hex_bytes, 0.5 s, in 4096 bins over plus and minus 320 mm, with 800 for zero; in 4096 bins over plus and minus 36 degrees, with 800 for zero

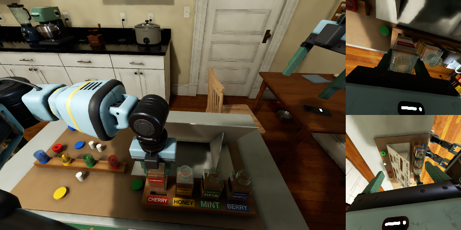R 328 167 331, -25 97 -3, 8 -1 -100, 110. L -47 404 229, 0 100 -1, 100 0 -7, 54. Base. Head 15 40. Camera 581, 0 64 77, 100 0 0

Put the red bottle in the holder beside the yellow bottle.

8008008008008008000008038098B78017FE81BA33800800800800800
